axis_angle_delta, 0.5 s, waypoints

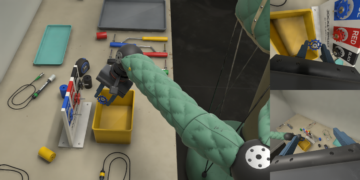R 622 -269 1368, 74 53 -40, 57 -82 -3, 110. L 731 112 943, 44 -11 -89, 71 -56 42, 40. Camera 782 883 1762, -15 -69 -71, -98 21 0

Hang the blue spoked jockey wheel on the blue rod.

right position: 0.0 0.0 0.0
left position: 1.9 3.3 0.2; rotation: 0.29 -0.65 -0.70 35.3; gripper: 3.0
